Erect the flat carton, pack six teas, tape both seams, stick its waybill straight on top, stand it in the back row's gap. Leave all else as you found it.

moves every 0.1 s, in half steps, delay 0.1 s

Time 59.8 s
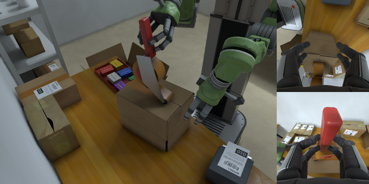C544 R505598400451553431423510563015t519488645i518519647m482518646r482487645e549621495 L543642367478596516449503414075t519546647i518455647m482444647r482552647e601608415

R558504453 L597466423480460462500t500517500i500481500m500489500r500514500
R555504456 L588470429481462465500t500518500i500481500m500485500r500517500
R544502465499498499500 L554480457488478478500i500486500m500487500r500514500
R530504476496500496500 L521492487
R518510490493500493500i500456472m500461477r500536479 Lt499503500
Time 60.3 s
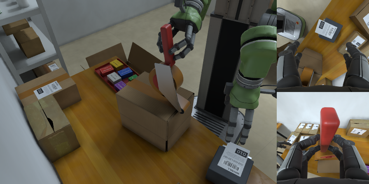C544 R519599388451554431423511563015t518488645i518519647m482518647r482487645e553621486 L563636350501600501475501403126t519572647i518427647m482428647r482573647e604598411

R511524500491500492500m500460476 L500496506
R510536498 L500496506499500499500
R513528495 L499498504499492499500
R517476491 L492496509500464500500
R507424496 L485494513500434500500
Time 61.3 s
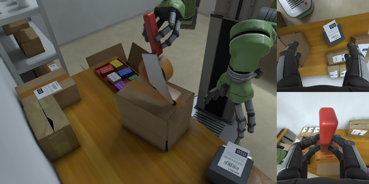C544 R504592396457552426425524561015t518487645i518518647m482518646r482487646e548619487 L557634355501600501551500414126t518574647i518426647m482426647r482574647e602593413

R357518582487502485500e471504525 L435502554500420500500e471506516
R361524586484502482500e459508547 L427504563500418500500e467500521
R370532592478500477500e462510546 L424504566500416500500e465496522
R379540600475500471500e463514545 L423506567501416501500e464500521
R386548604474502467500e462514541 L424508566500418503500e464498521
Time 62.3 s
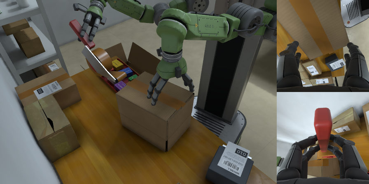C544 R437614445480534408452579539015t518486646i518517646m482518646r482487646e523623510 L517639388500600501590499544126t518574647i518426647m482426647r482574647e584594424

R446580584463502457500e482496519 L430522563500426503500e451516517
R473550552475500471500 L462512538500456503500e471514511
R495512517i500459474m500462479 L490502513500484503500
hold
hold
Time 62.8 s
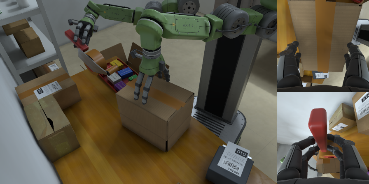C544 R427627460486518403473594521015t518485646i518516645m482517645r482486647e513623517 L504643398499600501563500578126t518574647i518426647m482426647r482574647e575596428

hold
R501498501
Lt500502499i500498499m500498499r500502499
Lt500510494i500490495m500490495r500510495
Rt501528485m500463479r500537478 Lt500519487i500480488m500480488r500520488
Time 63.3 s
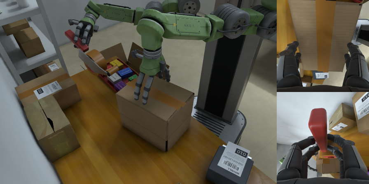C544 R427627460485519403473594522015t518485646i518516645m482517646r482486647e513623516 L504643398499600501563500577126t518575646i518425647m482425646r482575646e575596428

R506494500497500497500 Lt500524482i500475484m500475484r500524484
Li500480486m500480486r500520486
Li500488491m500488491
Lt500503497
hold
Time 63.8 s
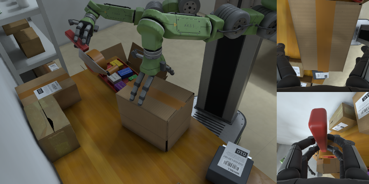C544 R427627459486518403474594521015t518485646i518516645m482517645r482486647e513623516 L505643398499600501563500577126t518600628i518399630m482399630r482602629e575596428

hold
L506522503
L510560504
L510576504
L506562503t500499500r500499500
L503540503t500494505i500507504m500507504r500493504
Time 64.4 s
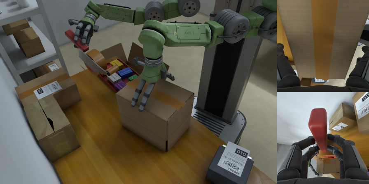C544 R427627459486518403474594521015t518485646i518516645m482517645r482486647e513623516 L505653399499600501563500577126t518601627i518398629m482398629r482602629e577602429

L504526501t500488509i500508505m500508505r500496502
L504520501500514500500t500491508i500500501m500500501r500500501
L504522501501536499500t500497502i500504504m500505504r500494505
L504520501500560500500t500496502i500507505r500492506
Rt500529484i500460475m500462478r500537477 L506518500500574500500t500499500i500514511m500512510r500489509
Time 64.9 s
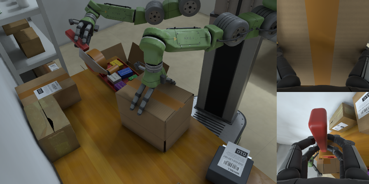C544 R428626460486518403474594521015t518485646i518516645m482517645r482486647e513623516 L505657399498600501568501574126t518597631i518395627m482396627r482605627e576605428

Re500514500 L507518501500586497500t500497501i500509507m500508506r500491507
Re500516500 L509518503500594497500t500497502
Rm500463479 L507518504501602499500
L506518503503608497500
L506518503501614496500
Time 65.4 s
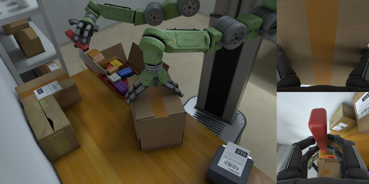C544 R427627460485518403474594521015t518485646i518516645m482517645r482486647e513624516 L505658398498600500599501514126t519597630i518397628m482398629r482604627e576608428

L507518501500616497500
L509518503501616496500
L509518503501616496500
L509518503501616496500
L509518503498614496500
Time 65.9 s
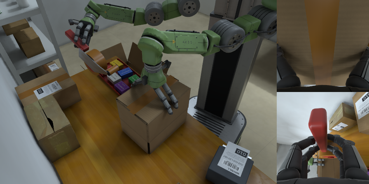C544 R427627460486518403474594521015t518485646i518516645m482517645r482486647e513624516 L505658398499600501559501419126t519597630i518397628m482398629r482604627e574611428

L509518503498610496500
L509518503498606496500
L507518501497598497500
L507518501497590497500
Ri500461476 L510520501497582497500
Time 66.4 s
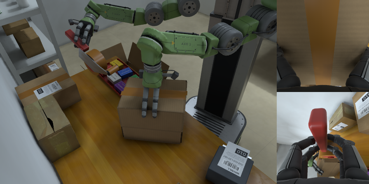C544 R427627460486518403474594521015t518485646i518516645m482517645r482486647e513624516 L505658399500600501472501404126t519597630i518397628m482398629r482603627e573614427

L509524503496572499500
L509526503496552499500
L510524501496528499500
Le502532504
hold
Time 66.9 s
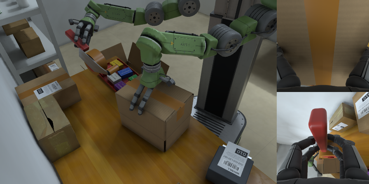C544 R427626460486518403474594521015t518485646i518516645m482517645r482486647e513624516 L505658399501600500432501427126t519597630i518397628m482398629r482603627e573615427

hold
R504502498
R514526500499502499500
R527554501501504499500
R537562496501504501500
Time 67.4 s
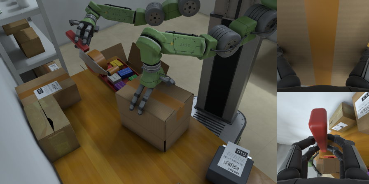C544 R428627460485518403473594521015t518485646i518516645m482517645r482486647e514625516 L505658399501600500432501427126t519597630i518397628m482398629r482603627e572616427

R541554489500504503500
R549542477504502504500
R554528466507500507500
R546510466i500461477m500463480r500538476
R532496475
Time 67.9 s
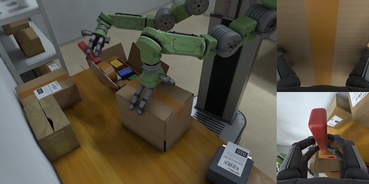C544 R439642456481522404470592527015t518485646i518516645m482517645r482486647e528632515 L505658399501600500432501427126t519597630i518397628m482398629r482603627e572616427

R517484488
R507478493 L507526501497508500500
R503468494
R504462496
R503456497t501531483i500463478
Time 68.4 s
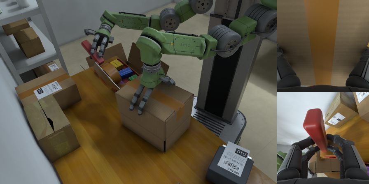C544 R443640453481523404469591528015t517484647i518515645m482518645r482487647e532632514 L505658399501600500431501427126t519597630i518397628m482398629r482603627e572616427

R501454496
R500450497
R500458497494500495500
R500506497482500481500
R501564499471500467500
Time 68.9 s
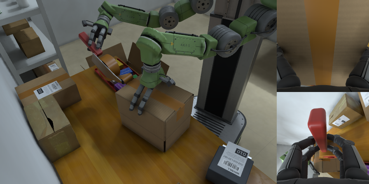C544 R443628453481522404469591527015t518485646i518516645m482518646r482486647e530629514 L505658399501600500431501427126t519597630i518397628m482398629r482603627e572616427

R511594491468500461500i499461477m499462478
R519590482469500466500t501530482m499462479r499537476
R528574477477500472500m499463480r499537476
R523544481484500482500
R501502499t500529484m500462478r500538474
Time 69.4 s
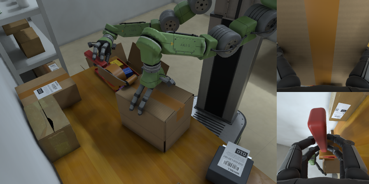C544 R445645451485504401494600505015t518485646i518516645m482518645r482486647e532635514 L505658398501600500431501427126t519597630i518397628m482398629r482603627e572616427

R472464518504498501500
R442432536512500511500
R425424548515500517500
R427430549516500521500
R440442540518500519500
